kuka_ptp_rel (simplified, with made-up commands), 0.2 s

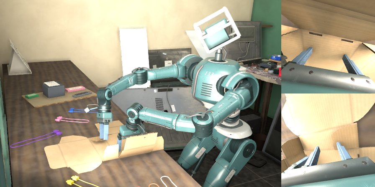R joints 84 10 -93 46 101 -66 32, 635 -39 839, 13 34 -93, 2 -94 -34, 55. L joints 72 22 -77 75 -98 81 -40, 535 60 817, 0 -24 -97, 100 0 0, 100. Torso joints 323. Base. Camera 1026 1261 1516, -39 -87 -31, -92 40 3

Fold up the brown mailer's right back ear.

R: PTP_REL {A1 -0.78, A2 -1.44, A3 -0.52, A4 -1.82, A5 -0.94, A6 0.20, A7 -0.25}
L: PTP_REL {A1 -0.02, A2 -0.16, A3 -0.01, A4 -0.38, A5 0.05, A6 -0.02, A7 -0.22}
L: GRIP(99.3)
SET_base({forward -0.1, left -0.1, turn_left -0.04})
